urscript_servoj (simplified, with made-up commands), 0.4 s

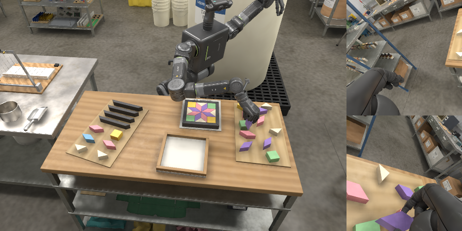R joints 84 51 -69 96 65 -71 33, 586 -248 105, 1 1 -100, 98 19 1, 17, tips 15 24 124, 15 68 125, 6 45 63, -10 43 56, -22 42 51. L joints 163 62 -86 107 115 -116 51, 266 290 451, 0 0 -100, -100 0 0, 96, tips 15 12 123, 21 -106 124, 4 -106 125, -13 -107 122, -28 -104 102. Torso joints 239. Base. Camera 1071 -1229 1100, -54 48 -69, 67 74 -1
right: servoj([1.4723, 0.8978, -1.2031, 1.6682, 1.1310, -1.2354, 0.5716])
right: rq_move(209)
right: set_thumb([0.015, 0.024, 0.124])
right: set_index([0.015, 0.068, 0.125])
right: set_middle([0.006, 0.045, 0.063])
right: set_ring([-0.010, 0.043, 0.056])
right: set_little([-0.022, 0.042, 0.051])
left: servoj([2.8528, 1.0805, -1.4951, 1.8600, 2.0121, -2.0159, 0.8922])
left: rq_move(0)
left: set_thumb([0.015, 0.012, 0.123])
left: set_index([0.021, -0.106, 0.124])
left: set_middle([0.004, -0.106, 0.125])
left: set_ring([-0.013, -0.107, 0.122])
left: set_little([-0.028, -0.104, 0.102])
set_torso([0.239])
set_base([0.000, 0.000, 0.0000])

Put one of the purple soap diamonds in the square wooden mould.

right: servoj([1.4519, 1.1416, -1.1895, 1.6730, 1.2501, -1.1673, 0.4245])
right: rq_move(250)
right: set_thumb([0.016, 0.037, 0.121])
right: set_index([0.017, 0.056, 0.122])
right: set_little([-0.021, 0.042, 0.051])
left: servoj([2.8540, 1.0791, -1.4947, 1.8584, 2.0119, -2.0171, 0.8917])
set_base([0.000, 0.000, 0.0001])
